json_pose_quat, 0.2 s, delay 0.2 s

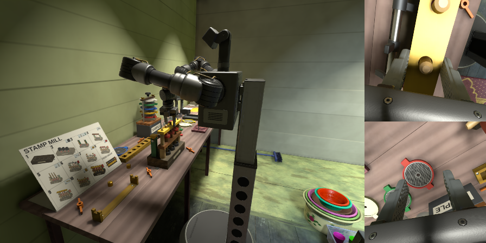R 425 -300 276, 0 0 -100, 32 95 0, 51. L 364 0 237, 1 -21 -98, -100 -2 0, 44. Base. Camera -98 996 591, 34 -89 -29, -93 -36 1
{"right": {"position": [0.425, -0.300, 0.276], "rotation": [0.002, 0.164, 0.986, -0.002], "gripper": 0.051}, "left": {"position": [0.364, 0.000, 0.237], "rotation": [0.072, 0.710, -0.697, 0.075], "gripper": 0.044}, "base": [0.000, 0.000, 0.000]}

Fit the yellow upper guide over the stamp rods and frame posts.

{"right": {"rotation": [0.001, 0.165, 0.986, -0.003]}, "left": {"position": [0.365, 0.000, 0.229], "gripper": 0.031}}
